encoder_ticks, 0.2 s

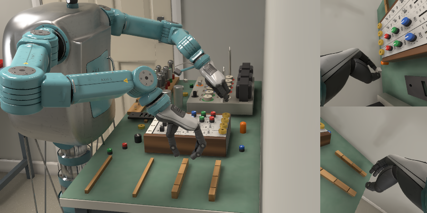R joints 87 75 -90 120 53 -59 56, 486 -330 133, -1 0 -100, 100 0 -1, 30, tips 15 24 124, 24 69 126, 6 69 125. L joints 75 41 -81 113 34 -65 19, 544 138 117, 36 30 -88, -64 77 0, 2, tips 15 -34 124, 17 -58 125, 7 -44 64. Torso joints 307. Base. Camera 675 -1302 643, -23 90 -36, 97 23 -6
3036,2900,1028,3418,2648,1372,2689,30,15,24,124,24,69,126,6,69,125,2903,2519,1132,3330,2440,1308,2259,2,15,-34,124,17,-58,125,7,-44,64,307,0,0,2048

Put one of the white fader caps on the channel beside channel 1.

3037,2899,1028,3418,2648,1370,2689,30,15,24,124,24,70,126,7,69,125,2921,2537,1107,3413,2490,1356,2186,0,16,-45,121,18,-48,121,7,-44,64,306,0,0,2048
